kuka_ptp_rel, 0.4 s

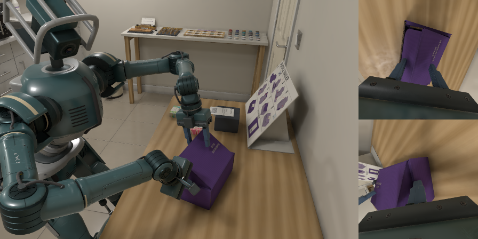R joints 88 45 -94 102 -85 46 -115, 516 -78 85, 27 58 -77, -11 -78 -62, 0. L joints 97 28 -88 98 -95 88 -29, 497 76 147, 23 -4 -97, 96 -15 24, 58. Torso joints 311. Base. Camera 688 -717 706, -27 82 -50, 95 32 1

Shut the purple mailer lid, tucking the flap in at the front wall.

R: PTP_REL {A1 -0.06, A2 0.06, A3 -0.06, A4 0.12, A5 -0.16, A6 -0.12, A7 0.09}
R: GRIP(0.3)
L: PTP_REL {A1 -1.59, A2 2.70, A3 -2.71, A4 6.66, A5 -3.47, A6 -3.52, A7 4.53}
L: GRIP(54.9)
SET_torso({t1 1.1})
